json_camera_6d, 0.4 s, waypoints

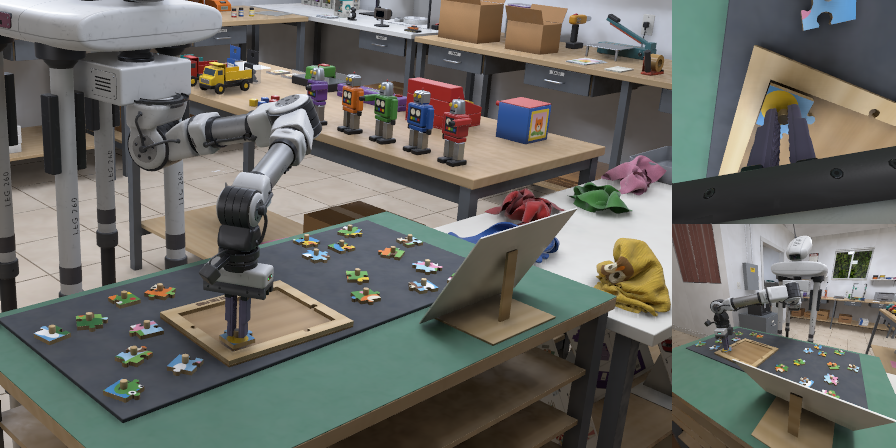R -172 183 1575, -5 94 33, -96 -14 24, 10. Base. Camera 750, 5 -94 -33
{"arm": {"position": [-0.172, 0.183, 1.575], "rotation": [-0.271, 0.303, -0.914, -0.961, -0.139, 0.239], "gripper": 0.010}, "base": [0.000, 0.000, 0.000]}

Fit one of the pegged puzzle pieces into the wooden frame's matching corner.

{"arm": {"position": [-0.172, 0.190, 1.577], "rotation": [-0.272, 0.302, -0.914, -0.960, -0.147, 0.238], "gripper": 0.000}, "base": [-0.001, 0.000, 0.000]}
